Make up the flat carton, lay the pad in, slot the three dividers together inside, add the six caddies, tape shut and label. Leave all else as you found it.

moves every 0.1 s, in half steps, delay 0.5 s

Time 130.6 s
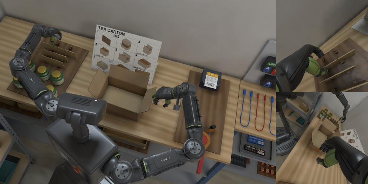C560 R549842431500600500408500539030t515524624i521569625m504569625r488570621l472572609e575801351 L389870557500600500465500406044t515483624i524423625m506424625r490460566l478461560e366812461

hold
L502518494t500495500i500505500m500505500
L502542491
L502554491t500495500i500505500m500505500
L501554496t500496500i500505500m500505500
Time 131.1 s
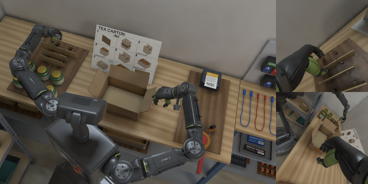C560 R549842431500600500408500539030t515524624i521569625m504569625r488570621l472572609e575801351 L390869557500600500465500406044t515483624i524423625m506424625r490460566l478461560e366812461

L500544497t500496500i500505500m500505500
L500530497t500496500i500505500m500505500
L501514496t500496500i500505500m500505500
Lt500496500i500505500m500505500
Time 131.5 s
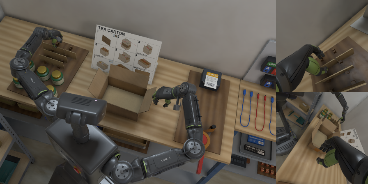C560 R549842431500600500408500539030t515524624i521569625m504569625r488570621l472572609e575801351 L390876556500600500465500406036t515479624i524428625m506428625r490460566l478461560e367812461

Lt500496500i500505500m500505500
Lt500495500i500505500m500505500
Lt500495500i500505500m500505500
Lt500495500i500505500m500505500
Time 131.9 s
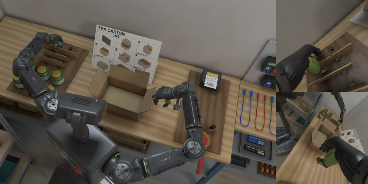C560 R549842431500600500408500539030t515524624i521569625m504569625r488570621l472572609e575801351 L390885556500600500465500406026t515474624i524433625m506434625r490460566l478461560e368814463

Lt500495500i500505500m500505500
Lt500495500i500505500m500505500
Lt500495500i500506500m500506500
Lt500495500i500505500
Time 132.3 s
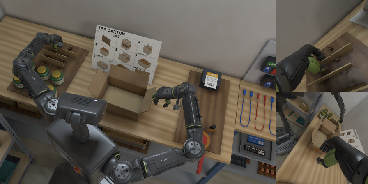C560 R549842431500600500408500539030t515524624i521569625m504569625r488570621l472572609e575801351 L390885556500600500465500406015t515469624i524439625m506440625r490460566l478461560e369814463

Lt500498500i500503500m500501500
L501494496t500494498i499502499m500502498r500500499l501500499
L501480496t501489496i498504498m499505497r500500497l501500497
L500462497t501487495i498506497m499507496
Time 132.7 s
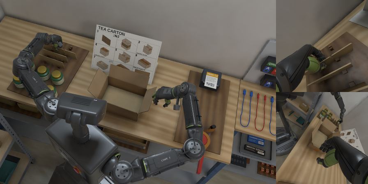C560 R549842431500600500408500539030t515524624i521569625m504569625r488570621l472572609e575801351 L390885556500600500465500406003t515464625i524445626m506446626r490460566l478461560e369814463

L500434497r500500497
L501410496t501487495i499507497m500508496r500500497l501500498
L503396492498500499500m500507497l501500498
L511394489r500500497l500500498
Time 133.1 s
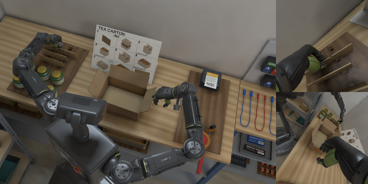C560 R549842431500600500408500539030t515524624i521569625m504569625r488570621l472572609e575801351 L390884556500600500465500406000t515462625i524447626m506447626r490460566l479461559e369814463

L528404474r500500497l500500498
L546418457500502500500
L562436444500504500500r500499497l500499498
L573450436500504500500
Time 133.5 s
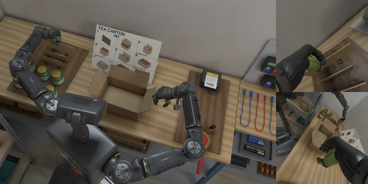C560 R549842431500600500408500539030t515524624i521569625m504569625r488570621l472572609e575801351 L390869556500600500465500406000t515461624i524448625m506448625r490460562l479460556e366812461

L576458432500504500500
L576462432500506500500r500499499l500499498e495506496
L576464432e502504501
L577464431498504499500e505498507
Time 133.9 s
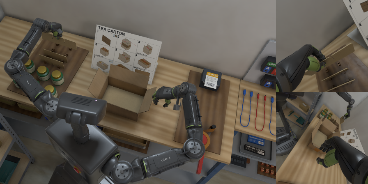C560 R549842431500600500408500539030t515524624i521569625m504569625r488570621l472572609e575801351 L398851550500600500464500407000t515461624i524448625m507448626r490460559l479460554e363811458

L580466431498506499500t502487496m499508496r499499499e510494510
L580474431
L581482429499504502500
L582488427499506502500
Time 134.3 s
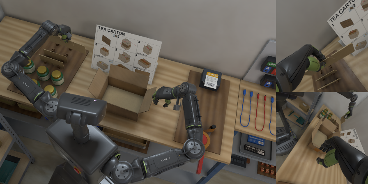C560 R549842431500600500408500539030t515524624i521569625m504569625r488570621l472572609e574801351 L414842536500600501461500408000t515461624i524448625m507448626r490459557l478459552e360811455

L580492428500506500500
Re497500500 L580496428e529482525
L580498428500504500500
L581496429500506500500
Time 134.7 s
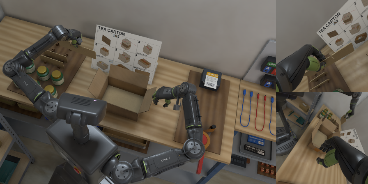C560 R549842431500600500408500539030t515524624i521569625m504569625r488570621l472572609e574801351 L429837523500600500459500409000t515461624i524448625m507448625r490458556l478459551e361811456

L582500427
L582496427498504499500
L582496427500506500500e568470536
L580498428500506500500e577466532
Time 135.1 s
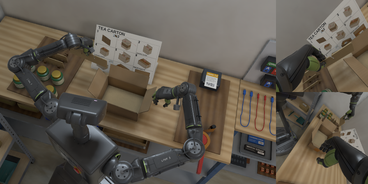C560 R549842431500600500408500539030t515524624i521569625m504569625r488570621l472572609e574801351 L447836508500600500456500410000t516461624i524448625m506448625r490458556l478459551e367808462

L580496428501504498500
L580498428500504500500
L582498427500506500500
L580498431
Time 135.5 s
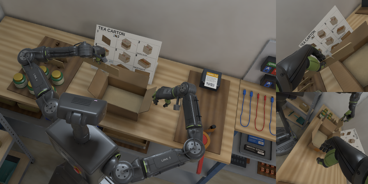C560 R549842431500600500408500539030t515524624i521569625m504569625r488570621l472572609e574801351 L465835493500600500453500412000t516461624i524448625m506448625r490458556l478459551e378804469

L568496439500504500500e589474506
L551496451e568476500
L527496473500502497500
L506498489
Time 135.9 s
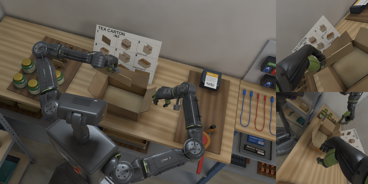C560 R549842431500600500408500539030t515524624i521569625m504569625r488570621l472572609e574801351 L485836476500600500449500414000t516461624i524448625m506448625r490458556l478459551e396797476

hold
L497498500500500500500
Rt500505500i500496500m500495500r500495500l500495500 L500502500
L501522498506502499500
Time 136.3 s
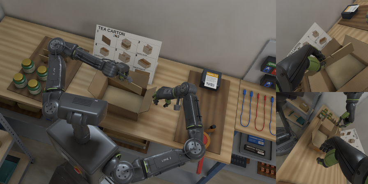C560 R550842431500600500408500539030t515524624i521569625m504569625r488570621l472572609e574801351 L498835465499600500447499415000t516461624i524448625m506448625r490458556l478459551e416792478

Rt500505500i500496500m500495500l500495500 L501544496512502497500
Ri500499500m500499500r500498500 L499566494512502497500
R494498501t501510497i500495499m500497499 L500578497
R480502515500500497500t500503499i500498500m500499500 L498586499503500500500
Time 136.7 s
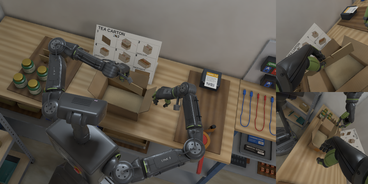C560 R549842431500600500408500539030t515524624i521569625m504569625r488570621l472572609e574801351 L499835464500600500447500415000t516461624i524448625m506448625r490458556l478459551e417792478

R461504533498500493500t500509498i500495499m500497499e485488539 L498586499e511540506
R443508550496500492500t499498501i500501500m501500500e474484559 L497580498501494498500e515536504
R430510560497500490500t499496501m500501500e467488571 L496572499501488498500e522538502
R426518562497500490500i500503501e462494574 L498566499500480500500e530540498
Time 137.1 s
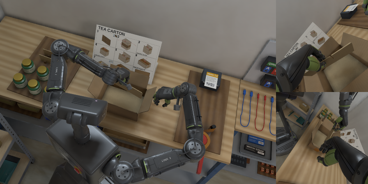C560 R549842431500600500408500539020t515530624i521565625m504564625r488565621l472566609e574801351 L499847464502600506446506416000t516461624i524448625m506448625r490458556l478459551e418796479

R429522558497502490500t500496501i500501501e458498574 L501558498500476500500e537536498
R440538547498502493500e462510562 L500554497501478498500e531534496
R449552536499500494500e469522549 L500548497501484498500
R461564523e480530532 L500538497500492500500
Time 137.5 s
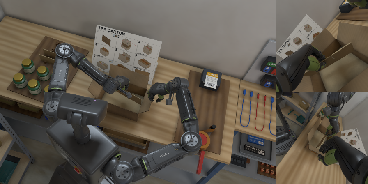C560 R540844439504600498408505539011t515536623i521561624m504562625r488564621l472566609e571799358 L499865464502600507448507415000t516461624i524448625m506448625r490458556l478459551e421805480

R473570515e486536525 L500532497
R482572506e492536514 L500522497
R485570503 L500514497
R486560502
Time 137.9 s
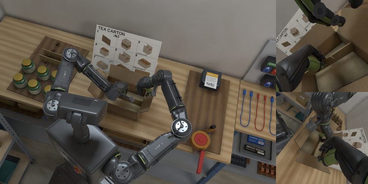C560 R526851452511599495409511540018t515530624i521563626m504563625r488564621l472566609e563799373 L499878464501600507462507408000t516461624i524448625m506448625r490458556l478459551e427813480

R490546500 L500500497
R494524498
R497506498
hold
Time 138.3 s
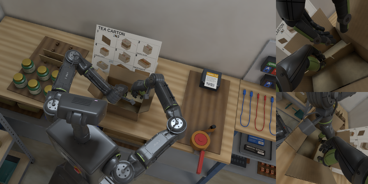C560 R521867455511599496409512540018t515530624i521563626m504563625r488564621l472566609e559806379 L499885465501600507464507407000t516461624i524448625m506448625r490458556l478459551e429817480

hold
R500500500
R499502502
R496504502
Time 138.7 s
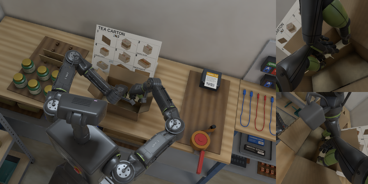C560 R519875456511599496409512540018t515530624i521563626m504563625r488564621l472566609e558812380 L499885465501600507464507407000t516461624i524448625m506448625r490458556l478459551e429818480

R496506505
R498508503
R498510499
R500510497
R501508496
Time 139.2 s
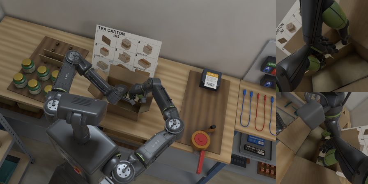C560 R519876456511599496409512540018t515530624i521563626m504563625r488564621l472566609e558812381 L499885465501600507464507407000t516461624i524448625m506448625r490458556l478459551e429818480

R501508496
R500510497
R501510498
R500510497
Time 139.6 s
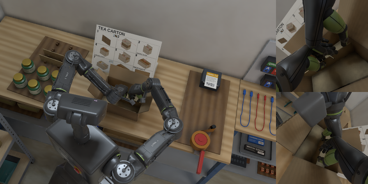C560 R518878457511599496409512540018t515530624i521563626m504563625r488564621l472566609e557814382 L499885465501600507464507407000t516461624i524448625m506448625r490458556l478459551e429818480

R500498497 L500498497
hold
hold
hold
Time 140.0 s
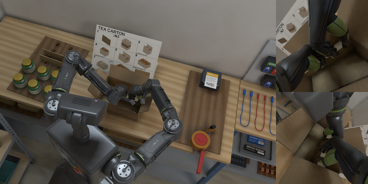C560 R518880457511599496409512540018t515530624i521563626m504563625r488564621l472566609e557815382 L499885465501600507464507407000t516461624i524448625m506448625r490458556l478459551e429818480

L500498497
hold
hold
R500502497
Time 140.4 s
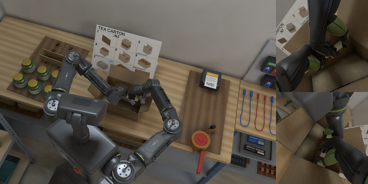C560 R518880457512599496409512540018t515530624i521563626m504563625r488564621l472566609e557815382 L499885465501600507464507407000t516461624i524448625m506448625r490458556l478459551e429818480

hold
Rt500501500
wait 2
Lt501493498i499503499m500504498
L500498497t501500500i500501500m500501500
Lt500502500i500498500m500498500
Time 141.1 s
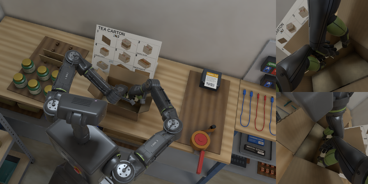C560 R518880457512599496409512540018t515530624i521563626m504563625r488564621l472566609e557815382 L499885465501600507464507407000t516461624i524448625m507448626r490458556l478459551e429817480

Lt500504500i500495500m500496500
Lt500510500i501489500m500489499r500501502l500501501
Lt499512500i500486500m500486500l501503503
Lt499507500i499491500m500490500r500501506l501502505
Rt501502500
hold
Lr500500502l500499503
L501498496r500500502
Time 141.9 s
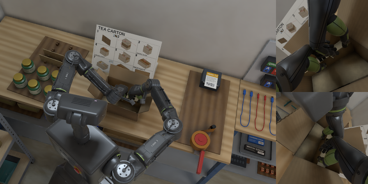C560 R518880457512599496409512540018t515530624i521563626m504563625r488564621l472566609e557815382 L499885464501600507464507407013t516468625i525440626m507441625r490459557l478459551e429818480

L499498494r500500502l500500502
L498488496r500500502l500500501
L498472499r500500502l500500501
L500450500l501500501
Rt500501499 L502424501
